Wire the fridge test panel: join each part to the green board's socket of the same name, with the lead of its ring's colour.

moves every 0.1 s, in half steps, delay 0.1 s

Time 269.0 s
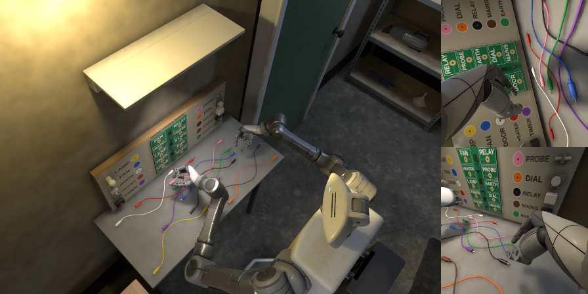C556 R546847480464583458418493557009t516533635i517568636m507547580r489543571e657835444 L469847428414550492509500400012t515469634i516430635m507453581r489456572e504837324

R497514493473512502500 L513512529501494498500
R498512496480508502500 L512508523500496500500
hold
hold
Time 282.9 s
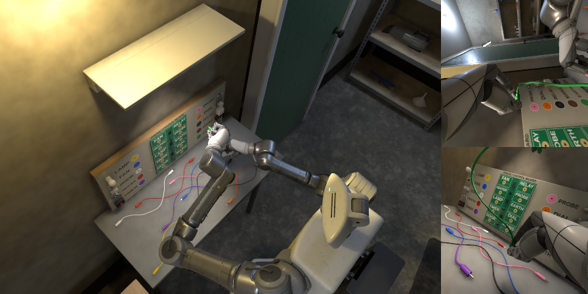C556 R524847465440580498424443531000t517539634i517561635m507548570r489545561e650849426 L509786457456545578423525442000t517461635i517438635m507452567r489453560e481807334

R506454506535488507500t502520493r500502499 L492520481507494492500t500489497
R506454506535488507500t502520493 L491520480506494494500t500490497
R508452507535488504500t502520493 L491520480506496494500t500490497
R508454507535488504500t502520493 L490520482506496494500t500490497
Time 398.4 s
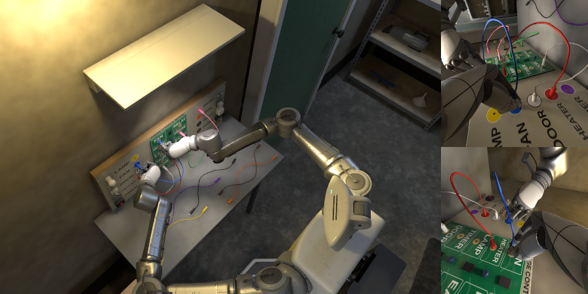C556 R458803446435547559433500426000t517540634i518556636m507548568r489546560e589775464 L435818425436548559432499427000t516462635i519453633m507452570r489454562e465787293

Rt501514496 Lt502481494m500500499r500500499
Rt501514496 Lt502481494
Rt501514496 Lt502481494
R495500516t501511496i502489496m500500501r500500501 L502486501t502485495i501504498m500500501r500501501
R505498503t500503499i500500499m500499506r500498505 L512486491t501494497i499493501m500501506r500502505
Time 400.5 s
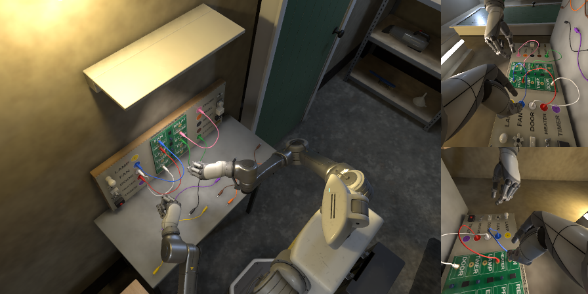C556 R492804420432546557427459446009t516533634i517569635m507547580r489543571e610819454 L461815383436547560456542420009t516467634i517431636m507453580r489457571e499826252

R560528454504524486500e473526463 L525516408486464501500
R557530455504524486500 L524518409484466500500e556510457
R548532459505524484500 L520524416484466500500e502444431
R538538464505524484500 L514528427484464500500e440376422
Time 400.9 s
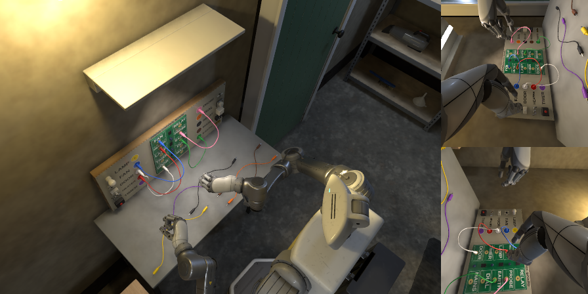C556 R505810411447551568415467459009t516533634i517569635m507547580r489543571e606826446 L466818361423553537478533408009t516467634i517431636m507453580r489457571e514832242

R523544469505524484500 L504534439484466500500e433388453
R509552477505524484500 L495540453486466501500e471464494
R498558485504524486500 L492546467486466501500
R488560488504524486500 L487548478484466500500
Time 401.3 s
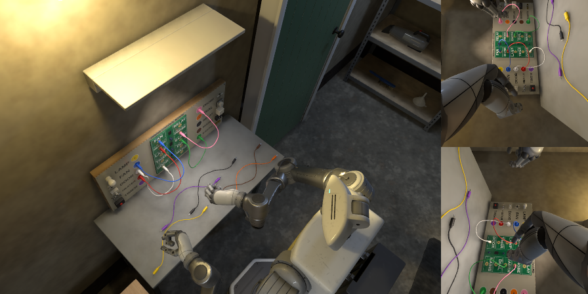C556 R511820405466553577406478473009t516533634i517569635m507547580r489543571e599832436 L466825346417555511502523403009t516467634i517431636m507453580r489457571e506815231

R482562491504524486500 L484552484484466500500
R479562492504524486500 L482554483484466500500
R482564491503522488500 L482552483484466500500
R482564491503522488500e476508455 L482552483484466500500
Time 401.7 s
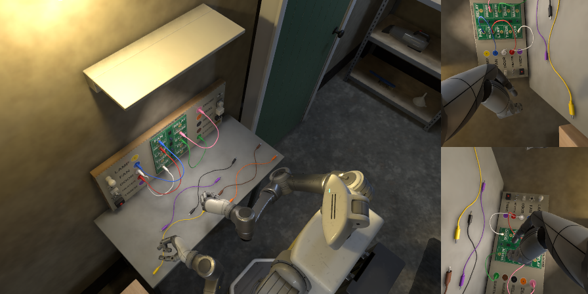C556 R508834403486553584401489491009t516533634i517569635m507547580r489543571e594836424 L462836341418555484527512404009t516467634i517431636m507453580r489457571e508826240

R481562493503522488500 L481550484486466501500
R481560493503522488500 L481550484486468501500
R489542496502516492500 L488536488489478498500e501522533
R498516496 L499512495496490500500e495506516
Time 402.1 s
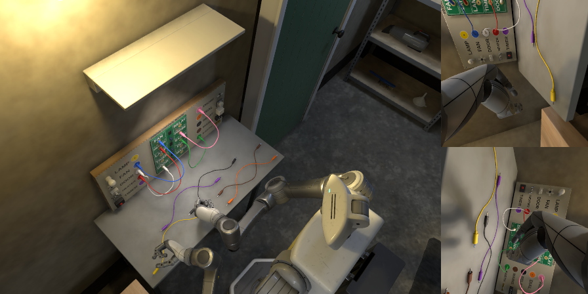C556 R504848402506551586400498508009t516533634i517569635m507547580r489543571e588838413 L458848336425551458550502413009t516467634i517431636m507453580r489457571e511836251

L503498499
hold
hold
hold
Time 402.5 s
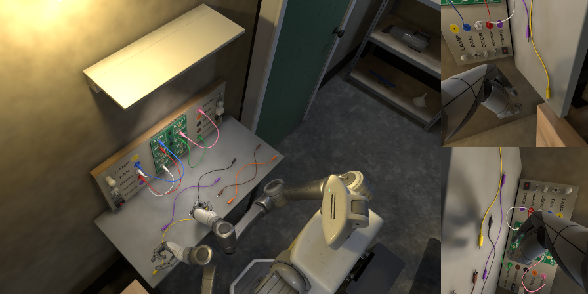C556 R504850401509551586401500511009t516533634i517569635m507547580r489543571e587838412 L457850335427551454554500416009t516467634i517431636m507453580r489457571e510836252

R502498501
R502498501 L499498502
R502498501
hold
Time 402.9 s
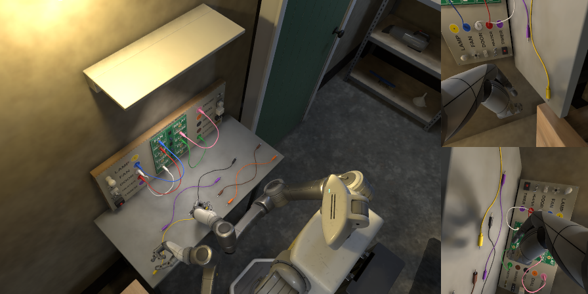C556 R503850401509551586401500511009t516533634i517569635m507547580r489543571e587838412 L457850335427551454554500416009t516467634i517431636m507453580r489457571e510836252

L503498499
hold
R504510500 L503508499
R504542500 L501544498
R505570503501498498500 L501572498498500499500
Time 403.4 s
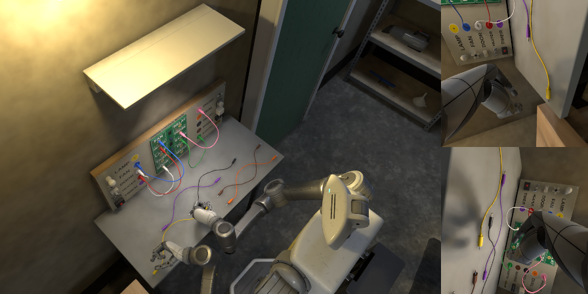C556 R503851401509551586401500511009t516533634i517569635m507547580r489543571e588839412 L457851335427551454554500416009t516467634i517431636m507453580r489457571e510836252

R503576502e518514497 L501576498
R504566500e512510496 L501568498
R504550500 L501550498
R504534500 L503534499
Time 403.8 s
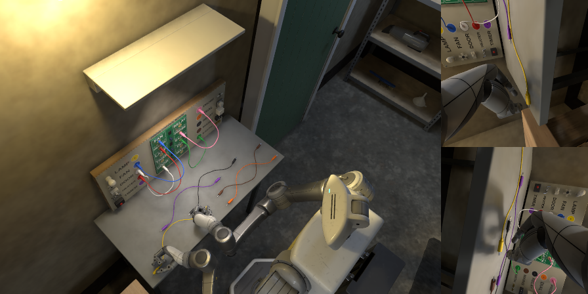C556 R504866402509550586400500510009t516533634i517569635m507547580r489543571e592842410 L456866335428551453554499416009t516467634i517431636m507453580r489457571e515839251

R502520501 L504520500
R502510501 L503510499
R503504499 L503504499
hold
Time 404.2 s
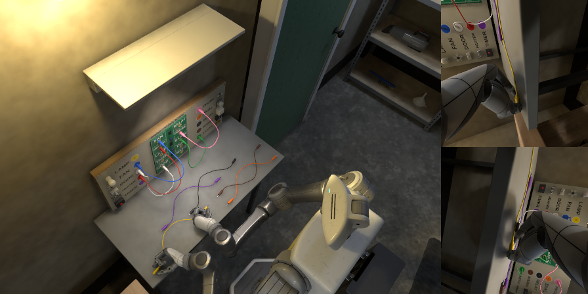C556 R504872402509550586400500510009t516533634i516569635m507547580r489543571e593843409 L456872335427551454554500416009t516467634i516432636m507453580r489457571e517840251

Rt500499500
Rt500502500i500498500 Lt500498500i500504500
Rt501505500i501496500 Lt501496500i501506500
Ri501495500 Li501507500
Rt501506500i501494500 Lt501495500i501509499
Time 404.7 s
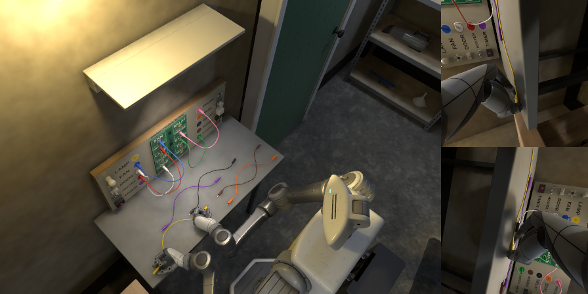C556 R504872402508550586400500510009t516533635i516569636m507547580r489543571e593843409 L456872335427550454554500416008t516466634i516432636m507453580r489457571e517840251

Rt501507500i501493500 Lt501495500i502510499
Rt501507499i501492499 Lt501495500i502511499
Rt501509499i501491499 Lt501494500i502511499
Rt501509499i501491499 Lt501493499
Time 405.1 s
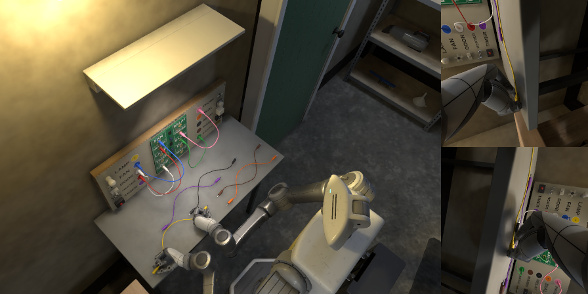C556 R504872402508550586400500510005t516535636i517565637m507547580r489543571e593843409 L456871335427550454554500416003t516464635i517436637m507453580r489457571e517840251

Rt501506498i501495498 Lt501493498i502511497
Rt501513495i502488495m500500498r500500498 Lt502485495i503516495m500500498r500500497
Rt502521492i503481492m500500496r500500497 Lt503478491i504522491m500500496
Rt503524491i504478491r500500497 Lt503476491i504523491r500500497
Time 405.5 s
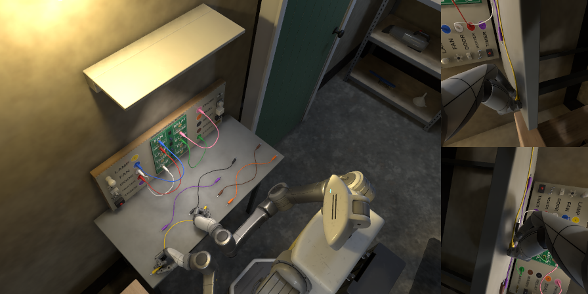C556 R504872402508550586400500510002t516537635i517562636m507547580r489543571e593843409 L456871335427550454554500416000t516463635i517441637m507453579r489457571e517840252

R502502501t502523492m500500497r500500497 L502502497t503476491m500500497r500500497
R502496501t502522492m500500497r500500497 L501496498t502478492m500500497r500500497
R502486501t502522492m500500497r500500497 L501488498t502478492m500500497r500500497e491494499
R504472500t502521492i503481492m500500497r500500497 L501472498t502479492i504523491m500500497r500499497e487492499
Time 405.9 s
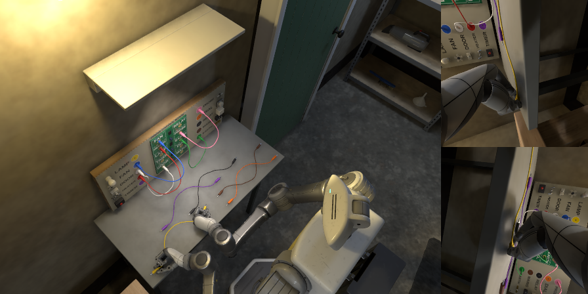C556 R504871402509550586400500510000t517538635i517561635m507548576r489543567e593843409 L456871335427551454554500416000t516462635i517440637m507452575r489457566e517840251

R504460500t501515495i502487496m500500497r500501497 L503458499t502485495i503516494m500500497r500499497e488492500
R504450500t501511496i502491497m500500497r500501497 L506448501t501489497i501512496m500500497r500499497e487490502
R503444502499498502500t501511497m500500497r500501497 L506444506502502501500t502488496i501512496m500500497r500499497e483488501
R502444504500494504500t501511497m500500497r500501498 L504444512504508500500i501512496m500499497
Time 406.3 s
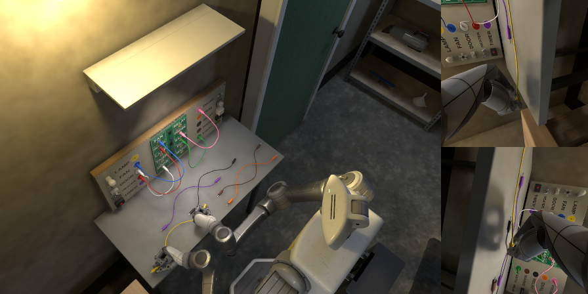C556 R504864402508551586400500510000t516538635i517561636m507548572r489544563e592842411 L456864334427551454554499416000t516463635i518440637m507452571r489455563e514838251

R500446507499492506500t501512497i501491497m500500497 L506444517504514500500t502487496r500499499
R499450509498488508500t501512496m500501498r500502499 L511448525509520501500
R500454512498482511500e509486543 L514454532512524500500
R501460514497480512500e516486551 L513460536513528501500r499499500
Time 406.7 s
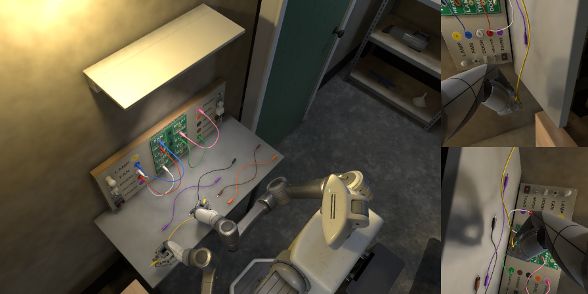C556 R503853403501552585400496503001t516538635i518561636m507548568r489546561e592840416 L457852339423553464545503411001t516463635i517440637m507451568r489454561e510835249

R502464515497478512500t501512497i501490497e523486551 L513462540513532501500
R500466516496478514500t501511497i501491497e526486550 L513464540514534499500t502486496i502513496
R500464516496478514500t501511497 L513464540516534500500t503484495i503516495
R500464516496478514500t502513496i502489496 L513464540516534500500t503482494i503518494
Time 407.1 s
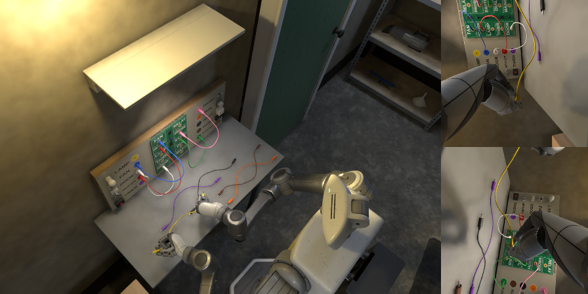C556 R502844406482554582402487487001t516538635i517561636m507549568r489547560e596836427 L459844348418555487524513404001t516463635i517440637m507451568r488453561e506829245

R500466516496478514500t502512496i502490496 L513464540516534500500t503480493i504520492
R501466517496478514500t502512497i502490497 L512464542516532500500t503477492i503521492
R501466517496476514500t501512496 L510464541516534500500t504476491i503522491
R500466519496476514500t502514496i502488496 L510464541514534499500t504476491i498522490
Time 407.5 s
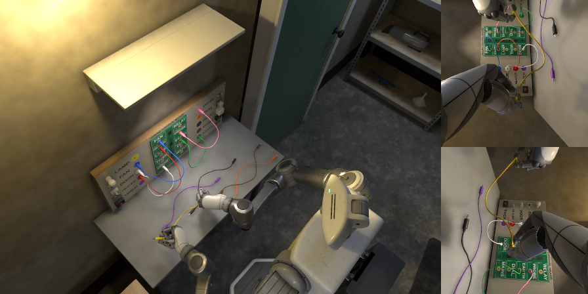C556 R501837409463553576407476471001t516538635i518561636m507549568r489547560e603833437 L462837358418555514500524403000t516462635i524442637m507451568r488453561e503822241

R499466518496478514500t502516495i502485495e534470548 L510466541514534499500t504478492i498523490
R500466516496478514500t502518494i502483494e533470546 L510464541516534500500i504523491
R500466516496478514500t502520493i502482493e535472542 L509466540516534500500
R499464518496476514500t503522492i504480492 L508466542516534500500
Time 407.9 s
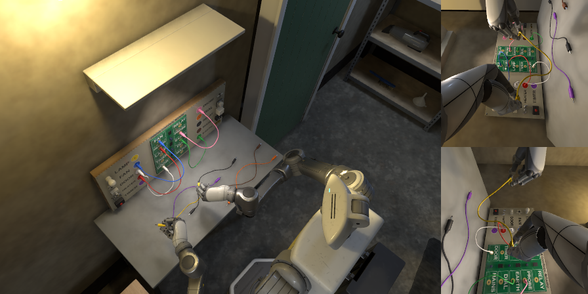C556 R499830412445550567416466457000t517539635i517561636m507549568r489547560e611827448 L464829369425552540476534409000t516462635i517440637m507451568r488453561e499817240

R499464521496476514500t502520493i503482493 L509464543514534499500
R500466519496478514500t503522492i503480492 L508464542514532499500
R499466518496478514500t503522492i500480491 L508464542516532500500
R499466518496476514500t503522491 L509466543516534500500t505481493i500519492
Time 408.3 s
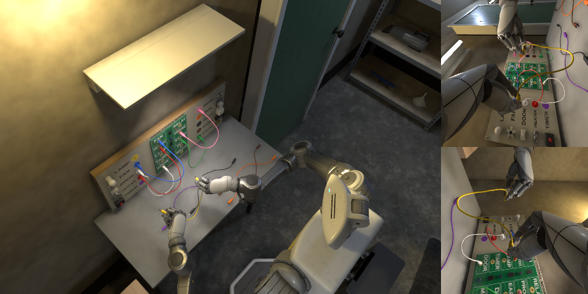C556 R498822416430546555429457445000t517539635i519561636m507549568r489547560e619822455 L466822379437547562455544422000t516462635i521440637m507451568r488453561e495814243

R500470516496480514500t503522492 L508470537513530501500t505483494i499517493
R501484510498488508500 L507482520507516500500t505485495i500515494r500500499
L504492505t505488496i502511496
Rt504518494i501484494 Lt505488496
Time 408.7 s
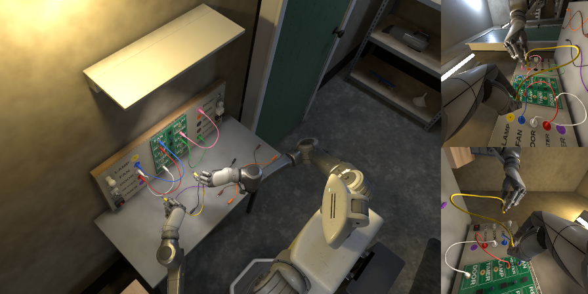C556 R496816418420541543441450437000t517539635i519561636m507549568r489547560e625820458 L467816387451541577441550436000t516462635i517440637m507451568r488453560e491814248

R504498498t503512496i500490496m500500499 Lt505488496
Rt503511497i499492497 Lt505488497
Rt503511497i500491497 Lt505488497
Rt503511497 L503500502t505488497
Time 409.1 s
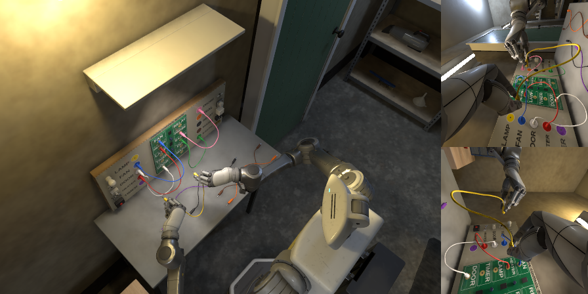C556 R497816418419541543441450437000t516538635i518561636m507549567r489547560e625820458 L467816387451541577441550437000t516462634i518440637m507451568r488453560e491814248

R504498500t503511496 Lt505488496
L504498500t505488496
Lt505488496
Lt505488497
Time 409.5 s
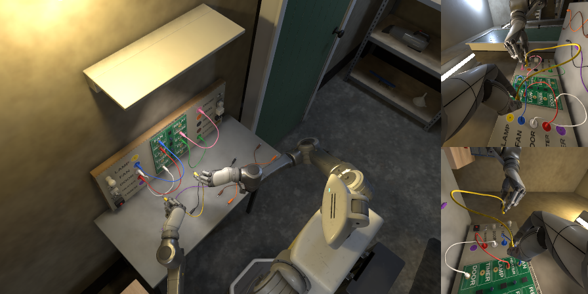C556 R497816418420541543441450437001t517538635i517562636m507549567r489547560e625820458 L468816387451541577441550436000t516462634i518440637m507451568r488453560e491814248

Lt505488497
R501508503508498495500 L500486504493502508500t505488497
R496522507518494485500 L496468511483506518500t505488496
R491528511524490479500 L492456516477508523500t505488496
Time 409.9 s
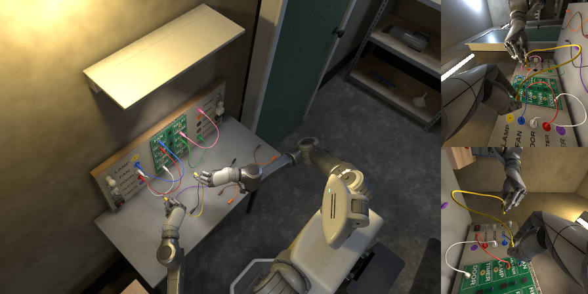C556 R497817418420541544441452435001t517538634i517562636m507549567r489547560e625819459 L467815387451541577440548436001t516462635i518440637m507451568r488453560e489811248

R492530514526490476500t503512496i502489496 L491456515474506524500t505486496i502513496
R493530512526490476500t503515496i502487496e464414537 L492456514474506524500t505484495i502516495
R493528512523490477500t504517495i503485495e462418529 L492456514475506522500t506482494i503518494
R486524520521492480500t504519494i503483494e462426521 L486462520477506519500t506481493i504521492
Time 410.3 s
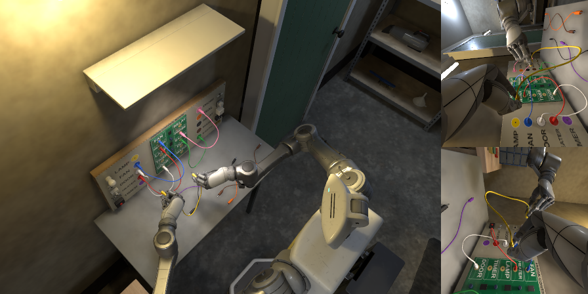C556 R494825421424545546440476424000t517538634i517561636m507549567r489547560e619803467 L465807391446545571430524432000t517462634i517439637m507451568r488453560e474782252

R474518529517492482500t504520493i503481492e460436513 L474470531481504516500t506479492i504522491
R458510543513494487500t504521492i503479491e459448506 L461482546486504512500t506478491i502524490
R445502553508496491500e456456499 L450492561489502510500t506478492i499524490
R437500558506498494500 L447498569494502506500t507478492
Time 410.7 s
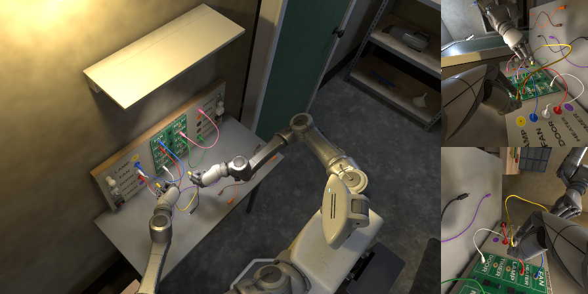C556 R488829428427548549442495419000t517539635i517561636m507549567r489547560e611790470 L458801397443548566426505433000t517461634i521440637m507451568r488453560e468760263

R437496558 L450500568495502504500t507478492i502524490
R442496554502500497500 L456502562t507478492
R445494549t503522492 L464498556t507478492
R452494537t503522492 L471498545t507478491i503522491
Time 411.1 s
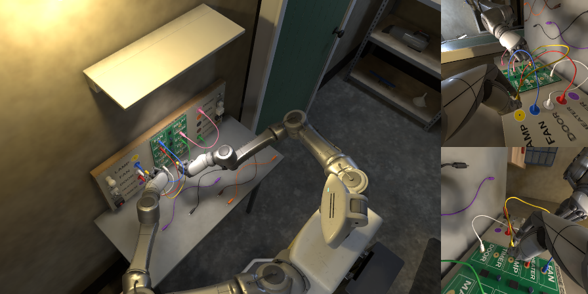C556 R474829440428549550443499418000t517539635i517561636m507549567r489547560e602784468 L446802412442548565426500433000t517462634i518440637m507451568r488453560e463756279

R459496522t503522492 L476498537t507478492
R466498506t502521492 L483498529t508478492i502522491
R471498494t502515495i503486495 L487496522t507485495i495518493
R483498490t501511497i502490497 L491496511t505490497i495514495
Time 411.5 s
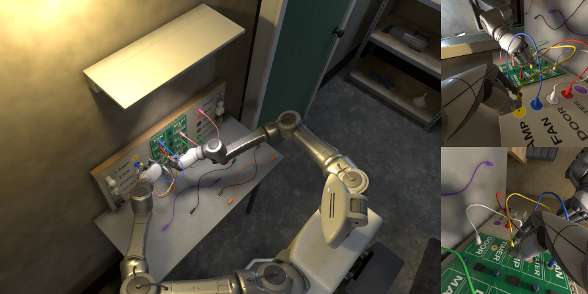C556 R463829446428549550443500418000t517539635i517561636m507549567r489547560e595783465 L440802420442548565425500433000t517461634i524441637m507451568r488453560e462756288

Rt501511497 Lt505489497i502512496
Rt501511497 L504498500t505489497i501513496
Rt501512496 Lt505488496i502512496
Lt505487496
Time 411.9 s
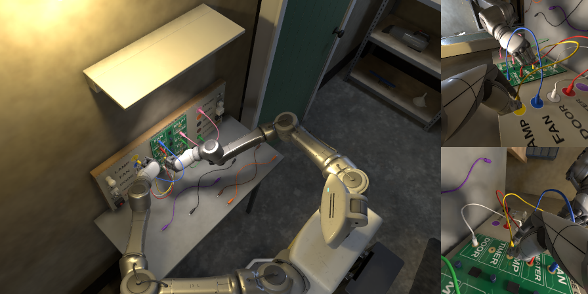C556 R461829445428549550443500418000t516538635i518561636m507549567r489547560e592783464 L438801422442548565426500433001t516463635i517440637m507451568r488453560e462756289

Lt505488496
Lt505488496
R503496499 Lt505488496
R503496499 L504496498t505488497
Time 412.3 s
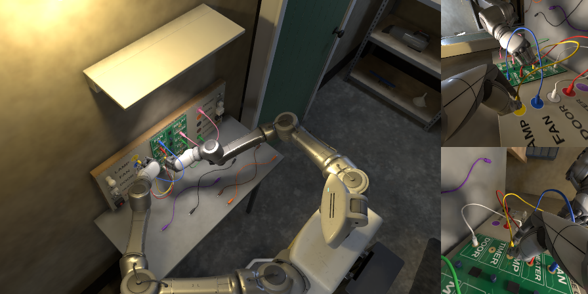C556 R461829445428549550443500418000t517539635i518561636m507549567r489547560e592784464 L438802422442548565426500433000t516462634i517440637m507451568r488453560e462756290

Lt505488497
Lt505488497
Lt505488496
R502498501 L503498502t505488496
